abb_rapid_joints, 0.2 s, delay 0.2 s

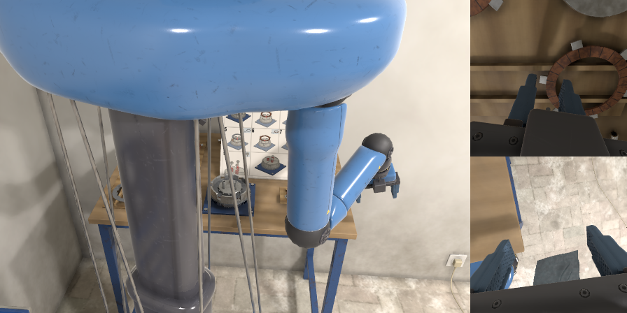R joints 18 -3 110 0 -86 140, 476 -344 133, 35 -11 -93, 34 -91 23, 94. L joints 19 30 51 0 -81 79, 574 389 42, 0 0 -100, 99 15 0, 32. Torso joints 830. Base. Camera -590 -348 920, 76 33 -56, 41 -91 1
T_ROB_R: MoveAbsJ [18.0,-2.5,110.1,0.1,-86.3,139.6], vmax, fine, tool0;
T_ROB_R: g_MoveTo 94.0;
T_ROB_L: MoveAbsJ [19.5,30.2,51.1,0.2,-81.2,78.8], vmax, fine, tool0;
T_ROB_L: g_MoveTo 32.3;
Set_torso [830.1];
Set_base [0.0,0.0,0.0];

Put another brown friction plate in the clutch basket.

T_ROB_L: MoveAbsJ [19.7,31.1,47.0,0.2,-77.8,78.8], vmax, fine, tool0;
Set_base [0.0,0.1,0.0];
